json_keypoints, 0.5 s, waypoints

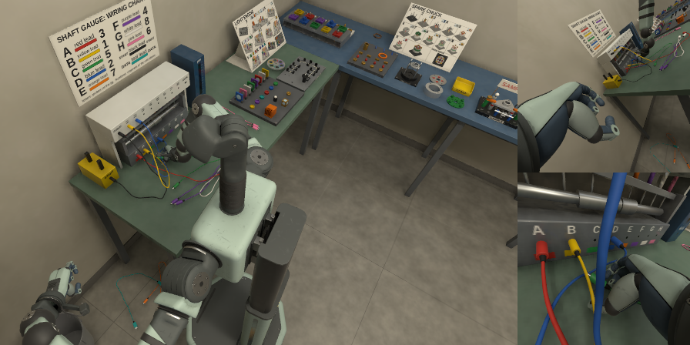R 574 -340 859, 49 29 -82, 51 -86 0, 14, tips 14 21 90, 14 57 91, 5 37 63, -8 34 55. L 392 302 1100, 5 -41 -91, -66 67 -33, 14, tips 14 -21 90, 14 -58 92, 5 -37 62, -8 -34 56. Base. Camera -157 462 2106, 19 -59 -79, -91 -40 8
{"right": {"points": [514.7, -374.6, 957.1, 565.1, -325.1, 858.6, 582.1, -354.2, 858.5], "thumb": [14.5, 20.7, 90.4], "index": [14.3, 57.5, 91.3], "middle": [5.1, 36.6, 62.5], "ring": [-8.2, 34.0, 55.3]}, "left": {"points": [386.3, 351.5, 1209.5, 380.5, 313.7, 1094.5, 402.9, 291.1, 1105.7], "thumb": [14.2, -21.1, 90.3], "index": [14.1, -58.1, 91.6], "middle": [4.6, -36.7, 62.3], "ring": [-8.2, -33.6, 55.6]}, "base": [0.0, 0.0, 0.000]}

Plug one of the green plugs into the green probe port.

{"right": {"points": [515.4, -374.4, 958.5, 567.3, -327.9, 859.9, 580.6, -350.5, 859.8], "thumb": [14.5, 25.8, 90.4], "index": [14.3, 52.5, 91.3], "middle": [5.1, 36.8, 62.0], "ring": [-8.2, 33.0, 55.3]}, "left": {"points": [386.9, 351.3, 1209.4, 381.2, 313.2, 1094.5, 403.3, 291.0, 1105.6], "thumb": [14.3, -21.0, 90.3], "index": [13.9, -58.0, 91.2], "middle": [4.6, -36.9, 62.5], "ring": [-8.2, -33.3, 55.6]}}
